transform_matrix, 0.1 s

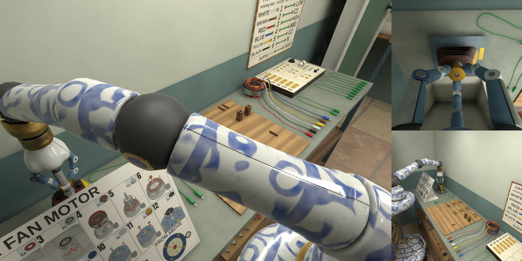R 683 158 147, 0 2 -100, -66 -75 -1, 27, tips 0 -21 147, 19 11 146, -18 11 146. Base. Camera 204 243 632, 44 -62 -65, -81 -58 0
matrix: 0.750 -0.661 -0.004 0.683 -0.661 -0.750 0.016 0.158 -0.013 -0.009 -1.000 0.147; gripper: 0.027; thumb: 0.000 -0.021 0.147; index: 0.019 0.011 0.146; middle: -0.018 0.011 0.146
base: 0.000 0.000 0.000

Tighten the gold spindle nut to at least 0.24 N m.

matrix: 0.471 -0.882 -0.003 0.683 -0.882 -0.471 0.009 0.158 -0.009 -0.001 -1.000 0.148; gripper: 0.012; thumb: 0.000 -0.011 0.142; index: 0.009 0.003 0.141; middle: -0.007 0.002 0.140
